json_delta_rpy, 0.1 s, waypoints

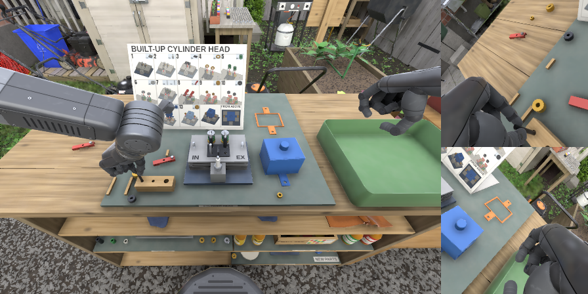R 369 -328 246, 0 -1 -100, 97 26 0, 16, tips 18 25 106, 17 68 108, 6 43 74, -10 40 66, -22 39 59. L 356 226 95, 0 0 -100, -34 -94 0, 0, tips 15 -37 124, 16 -54 126, 7 -45 65, -10 -41 58, -21 -41 53. Base. Head 0 45. Camera 71 -3 495, 68 0 -73, 0 -100 0

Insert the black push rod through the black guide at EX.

{"right": {"position": {"x": 0.0, "y": 0.1, "z": 0.1}, "rotation": {"roll": 0.2, "pitch": 0.2, "yaw": 0.4}, "thumb": {"thumb_x": -0.2, "thumb_y": 0.1, "thumb_z": 1.2}, "index": {"index_x": 0.4, "index_y": 0.2, "index_z": 0.4}, "middle": {"middle_x": 0.0, "middle_y": 0.1, "middle_z": 0.2}, "ring": {"ring_x": 0.0, "ring_y": -0.9, "ring_z": -0.6}, "little": {"little_x": 0.5, "little_y": 0.1, "little_z": -1.6}}, "left": {"position": {"x": -0.5, "y": 0.2, "z": 25.9}, "grip": 0.01, "thumb": {"thumb_x": 1.3, "thumb_y": -6.1, "thumb_z": -1.6}, "index": {"index_x": 1.0, "index_y": 6.7, "index_z": -2.2}, "middle": {"middle_x": 0.0, "middle_y": 0.2, "middle_z": -0.1}, "ring": {"ring_x": -1.0, "ring_y": -0.9, "ring_z": -0.9}, "little": {"little_x": 0.1, "little_y": -0.9, "little_z": -0.9}}, "base": {"forward": 0.0, "left": 0.2, "turn_left": 0.0}, "head": {"pan": 0.5, "tilt": 0.0}}
